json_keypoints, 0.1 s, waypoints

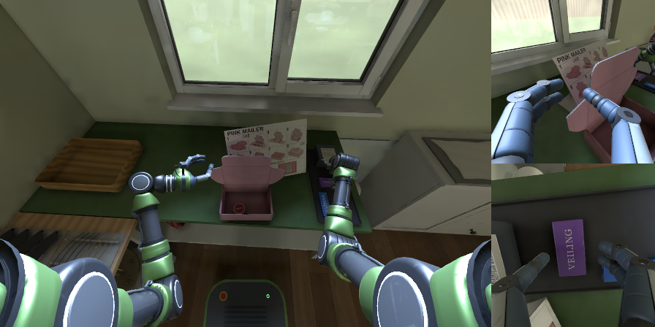R 622 -450 60, -1 -21 -98, -100 6 0, 74, tips 0 -45 145, 12 46 147, -12 45 147. L 562 160 272, 79 -57 -20, -60 -78 -16, 29, tips 0 24 145, 12 -23 147, -12 -23 147. Base. Head 0 52. Camera 109 0 855, 61 0 -79, 0 -100 0
{"right": {"points": [624.1, -425.0, 177.8, 669.2, -452.8, 60.4, 575.6, -447.1, 60.5], "thumb": [0.0, -45.2, 145.3], "index": [11.5, 45.9, 146.8], "middle": [-11.5, 45.4, 146.7]}, "left": {"points": [466.5, 228.6, 296.2, 546.8, 140.6, 267.9, 576.7, 179.1, 275.8], "thumb": [0.0, 23.8, 145.3], "index": [11.5, -22.8, 147.0], "middle": [-11.5, -22.6, 146.6]}, "base": [0.0, 0.0, 0.000], "head": [0.001, 0.909]}

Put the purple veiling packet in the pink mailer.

{"right": {"points": [620.8, -425.8, 152.0, 667.6, -453.1, 34.7, 571.7, -447.8, 34.5], "thumb": [0.0, -46.7, 145.3], "index": [11.5, 46.2, 146.8], "middle": [-11.5, 44.7, 146.7]}, "left": {"points": [466.4, 229.5, 296.1, 546.3, 141.0, 267.7, 577.0, 180.6, 275.9], "thumb": [0.0, 23.5, 145.7], "index": [11.5, -22.6, 147.0], "middle": [-11.5, -23.7, 147.4]}, "base": [-0.4, 0.4, 0.000], "head": [0.005, 0.914]}
